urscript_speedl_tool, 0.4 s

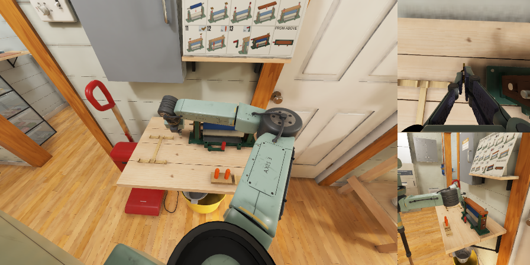R -109 493 534, 1 89 45, 100 1 -3, 3. Base. Head 21 43. Camera 539, 0 69 73, 100 0 0

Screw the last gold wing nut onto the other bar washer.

speedl(in_tool([-0.072, 0.113, -0.222, 0.00, 0.00, 0.00]), a=5)
rq_move(255)
set_base([0.000, 0.000, 0.000])
set_head([0.00, 0.00])
